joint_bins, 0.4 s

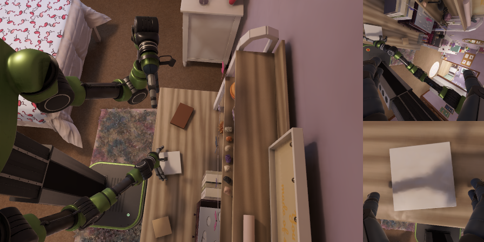R joints -50 9 54 41 -25 90, 413 164 30, 41 7 -91, 17 -99 0, 126, tips 0 -94 133, 12 93 134, -12 93 134. L joints 39 37 130 -65 98 -10, 413 244 731, 14 -73 -67, 16 -65 74, 126, tips 0 88 137, 12 -87 138, -12 -87 138. Torso joints 795. Camera 540 -133 1539, -3 35 -94, 100 9 0

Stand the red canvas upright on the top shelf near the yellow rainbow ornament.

128 131 120 135 132 121 255 128 128 128 128 128 128 128 128 128 128 128 128 128 128 128 255 128 128 128 128 128 128 128 128 128 128
